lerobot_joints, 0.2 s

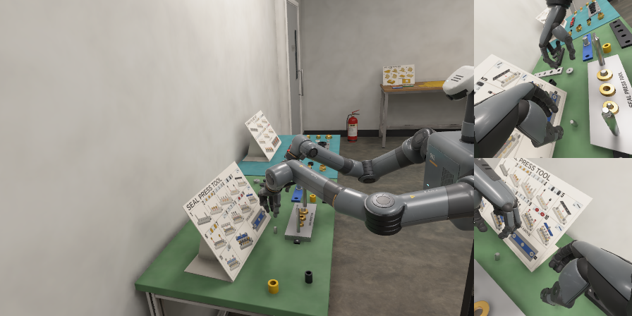R joints 36 36 -12 100 40 -85 28, 665 -232 121, -1 17 -98, 100 6 0, 43, tips 17 17 124, 26 76 124, 6 77 124, -13 40 66. L joints 77 27 -59 68 84 -61 -12, 689 -54 111, 0 0 -100, -47 88 0, 27, tips 17 -25 123, 25 -68 124, 6 -70 124, -13 -40 66. Torso joints 622. Base. Camera 604 1029 721, 18 -93 -33, -98 -15 -10
{"right_j1.pos": 35.8, "right_j2.pos": 35.8, "right_j3.pos": -12.4, "right_j4.pos": 99.6, "right_j5.pos": 39.8, "right_j6.pos": -84.7, "right_j7.pos": 28.4, "right_grip.pos": 45, "right_thumb_x.pos": 16.9, "right_thumb_y.pos": 16.8, "right_thumb_z.pos": 123.7, "right_index_x.pos": 26.2, "right_index_y.pos": 76.4, "right_index_z.pos": 124.4, "right_middle_x.pos": 5.6, "right_middle_y.pos": 76.5, "right_middle_z.pos": 124.3, "right_ring_x.pos": -13.1, "right_ring_y.pos": 40.1, "right_ring_z.pos": 66.4, "left_j1.pos": 76.6, "left_j2.pos": 27.3, "left_j3.pos": -58.5, "left_j4.pos": 67.5, "left_j5.pos": 83.6, "left_j6.pos": -60.9, "left_j7.pos": -11.7, "left_grip.pos": 28, "left_thumb_x.pos": 17.0, "left_thumb_y.pos": -25.4, "left_thumb_z.pos": 123.0, "left_index_x.pos": 25.4, "left_index_y.pos": -67.9, "left_index_z.pos": 124.0, "left_middle_x.pos": 5.6, "left_middle_y.pos": -69.9, "left_middle_z.pos": 123.7, "left_ring_x.pos": -13.1, "left_ring_y.pos": -40.2, "left_ring_z.pos": 66.2, "t1.pos": 621.9, "forward.pos": 0.0, "left.pos": 0.0, "turn_left.pos": 0.0}

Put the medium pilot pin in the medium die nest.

{"right_j1.pos": 41.5, "right_j2.pos": 33.8, "right_j3.pos": -10.1, "right_j4.pos": 85.0, "right_j5.pos": 43.7, "right_j6.pos": -78.3, "right_j7.pos": 25.6, "right_grip.pos": 45, "right_thumb_x.pos": 17.0, "right_thumb_y.pos": 17.5, "right_thumb_z.pos": 123.3, "right_index_x.pos": 26.5, "right_index_y.pos": 75.9, "right_index_z.pos": 124.8, "right_middle_x.pos": 5.6, "right_middle_y.pos": 76.0, "right_middle_z.pos": 124.7, "right_ring_x.pos": -13.3, "right_ring_y.pos": 40.3, "right_ring_z.pos": 65.9, "left_j1.pos": 75.5, "left_j2.pos": 23.4, "left_j3.pos": -58.2, "left_j4.pos": 61.3, "left_j5.pos": 85.5, "left_j6.pos": -59.8, "left_j7.pos": -20.2, "left_grip.pos": 31, "left_thumb_x.pos": 16.9, "left_thumb_y.pos": -23.6, "left_thumb_z.pos": 123.2, "left_index_x.pos": 25.5, "left_index_y.pos": -70.4, "left_index_z.pos": 124.3, "left_middle_x.pos": 5.6, "left_middle_y.pos": -70.2, "left_middle_z.pos": 123.9, "left_ring_x.pos": -13.1, "left_ring_y.pos": -40.2, "left_ring_z.pos": 67.3, "t1.pos": 621.9, "forward.pos": 0.0, "left.pos": 0.0, "turn_left.pos": 0.0}
